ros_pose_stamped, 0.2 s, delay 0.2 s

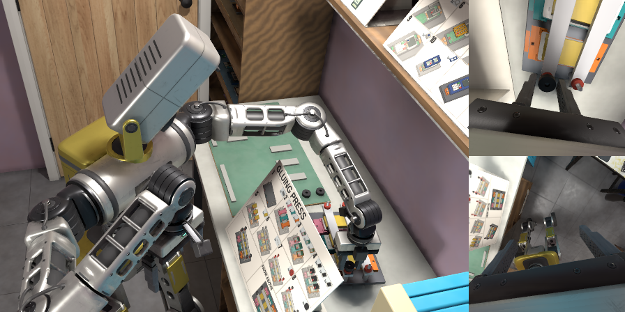R 307 -150 419, 0 0 -100, 0 -100 0, 110. L 512 331 82, 0 0 -100, 75 66 0, 36. Base. Camera 710 -574 1211, -42 62 -66, 80 60 5
right_pose: {position: {x: 0.3070, y: -0.1495, z: 0.4188}, orientation: {x: 1.000, y: 0.000, z: 0.000, w: 0.000}}
right_gripper: {position: 0.1100}
left_pose: {position: {x: 0.5116, y: 0.3311, z: 0.0815}, orientation: {x: 0.409, y: 0.912, z: 0.001, w: 0.000}}
left_gripper: {position: 0.0364}
base: {forward: 0.0000, left: 0.0000, turn_left: 0.000}

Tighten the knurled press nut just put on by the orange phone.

left_pose: {position: {x: 0.5119, y: 0.3308, z: 0.0814}, orientation: {x: 0.494, y: 0.870, z: 0.001, w: 0.001}}
left_gripper: {position: 0.0244}
